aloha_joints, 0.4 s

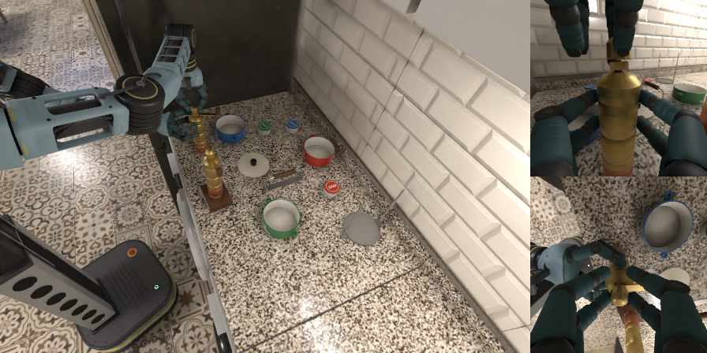R joints 74 7 -77 55 -110 90 -100, 567 -40 212, 0 0 -100, 83 -56 0, 17, tips 19 -17 131, 19 17 131, -19 18 131, -19 -16 131. L joints 20 13 -54 65 19 21 96, 554 -53 133, 72 -69 0, -69 -72 0, 40, tips 19 28 130, 19 -29 131, -19 -29 131, -19 28 131. Torso joints 916. Base. Camera 192 -730 813, 45 41 -79, 72 -69 5
[0.351, 0.219, -0.938, 1.134, 0.329, 0.366, 1.671, 0.36, 0.019, 0.028, 0.130, 0.019, -0.029, 0.131, -0.019, -0.029, 0.131, -0.019, 0.028, 0.131, 1.288, 0.118, -1.337, 0.957, -1.916, 1.567, -1.744, 0.15, 0.019, -0.017, 0.131, 0.019, 0.017, 0.131, -0.019, 0.018, 0.131, -0.019, -0.016, 0.131, 0.916, 0.000, 0.000, 0.000]

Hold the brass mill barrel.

[0.355, 0.215, -0.942, 1.117, 0.329, 0.370, 1.675, 0.23, 0.019, 0.002, 0.120, 0.019, 0.011, 0.112, -0.019, 0.011, 0.112, -0.019, -0.011, 0.112, 1.263, 0.128, -1.279, 0.934, -1.962, 1.584, -0.795, 0.16, 0.019, -0.017, 0.131, 0.019, 0.017, 0.131, -0.019, -0.003, 0.122, -0.019, 0.002, 0.123, 0.916, 0.000, 0.000, 0.000]
